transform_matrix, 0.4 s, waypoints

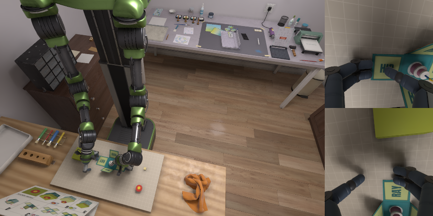R 536 10 827, 10 -1 -99, -99 1 -10, 56, tips 0 -37 135, 12 36 136, -12 36 136. L 504 207 820, 0 -12 -99, -2 -99 12, 22, tips 0 19 130, 12 -19 131, -12 -19 131. Base. Camera 794 528 1940, -58 -13 -81, -22 98 0
right matrix: -0.006 -0.995 0.100 0.536 -1.000 0.005 -0.007 0.010 0.007 -0.100 -0.995 0.827; gripper: 0.056; thumb: 0.000 -0.037 0.135; index: 0.012 0.036 0.136; middle: -0.012 0.036 0.136
left matrix: 1.000 -0.018 -0.001 0.504 -0.018 -0.993 -0.120 0.207 0.001 0.120 -0.993 0.820; gripper: 0.022; thumb: 0.000 0.019 0.130; index: 0.012 -0.019 0.131; middle: -0.012 -0.019 0.131
base: 0.000 0.000 0.000

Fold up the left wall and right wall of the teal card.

right matrix: -0.012 -0.995 0.103 0.537 -1.000 0.013 0.007 0.016 -0.009 -0.102 -0.995 0.843; thumb: 0.000 -0.037 0.134
left matrix: 1.000 -0.017 0.001 0.504 -0.017 -0.990 -0.142 0.202 0.003 0.142 -0.990 0.835; gripper: 0.009; thumb: 0.000 0.019 0.129; index: 0.012 -0.017 0.131; middle: -0.012 -0.017 0.130
